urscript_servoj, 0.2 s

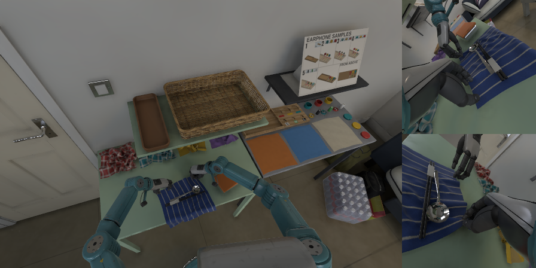R joints 57 21 -61 69 65 -48 -23, 578 -71 23, 2 3 -100, 57 82 4, 0, tips 16 45 122, 22 55 125, 5 53 123. L joints 67 29 -76 62 101 -52 -62, 557 122 27, 0 -4 -100, -19 98 -4, 36, tips 15 -21 124, 21 -73 125, 4 -73 125. Torso joints 279. Base. Camera 156 110 1095, 53 -23 -81, -32 -95 6
servoj([0.9914, 0.3735, -1.0572, 1.1984, 1.1341, -0.8450, -0.3954]) # right
rq_move(255) # right
set_thumb([0.016, 0.045, 0.122]) # right
set_index([0.022, 0.055, 0.125]) # right
set_middle([0.005, 0.053, 0.123]) # right
servoj([1.1643, 0.4978, -1.3217, 1.0903, 1.7664, -0.9058, -1.0803]) # left
rq_move(158) # left
set_thumb([0.015, -0.021, 0.124]) # left
set_index([0.021, -0.073, 0.125]) # left
set_middle([0.004, -0.073, 0.125]) # left
set_torso([0.279])
set_base([0.000, 0.000, 0.0000])

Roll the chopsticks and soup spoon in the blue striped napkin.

set_thumb([0.018, 0.064, 0.113]) # right
set_index([0.020, 0.040, 0.119]) # right
set_middle([0.005, 0.048, 0.121]) # right
servoj([1.1600, 0.4917, -1.3187, 1.0756, 1.7690, -0.9083, -1.0955]) # left
rq_move(151) # left
set_thumb([0.015, -0.020, 0.124]) # left
set_index([0.021, -0.074, 0.125]) # left
set_middle([0.004, -0.074, 0.125]) # left
